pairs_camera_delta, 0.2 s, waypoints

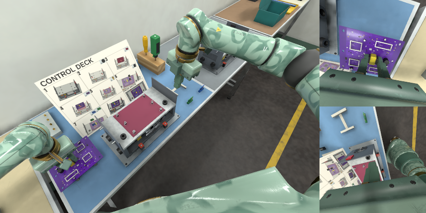R 67 -83 559, -10 60 80, 65 64 -40, 0. L -334 205 546, 0 58 81, -70 58 -42, 25. Base. Camera 645, 0 -59 -80

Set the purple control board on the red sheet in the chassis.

R: position x=+0 y=+0 z=+0 grip=+1 | L: position x=+2 y=-32 z=-42 rotation rx=-0.5 ry=+0.0 rz=+0.0 grip=-25
